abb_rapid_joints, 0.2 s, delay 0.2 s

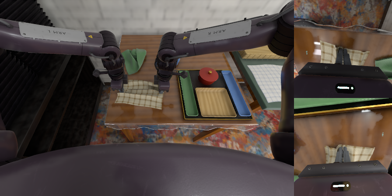R joints 106 20 -122 97 -62 11 77, 473 -78 713, 0 1 -100, -100 1 0, 2. L joints 107 28 -124 100 -63 11 69, 478 139 713, 0 1 -100, 100 -1 0, 2. Torso joints 554. Base. Head 0 60. Camera 121 0 1248, 50 0 -87, 0 -100 0
T_ROB_R: MoveAbsJ [105.9,19.6,-121.8,97.3,-61.7,11.4,76.9], vmax, fine, tool0;
T_ROB_R: g_MoveTo 2.1;
T_ROB_L: MoveAbsJ [107.0,28.3,-124.0,99.7,-62.7,10.5,68.6], vmax, fine, tool0;
T_ROB_L: g_MoveTo 2.1;
Set_torso [554.4];
Set_base [0.0,0.0,0.0];
Set_head [0.0,59.9];

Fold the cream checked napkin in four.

T_ROB_R: MoveAbsJ [105.9,19.7,-121.8,97.3,-61.9,11.4,76.8], vmax, fine, tool0;
T_ROB_R: g_MoveTo 3.6;
T_ROB_L: MoveAbsJ [106.8,28.5,-124.1,99.8,-62.6,10.3,68.5], vmax, fine, tool0;
T_ROB_L: g_MoveTo 3.5;
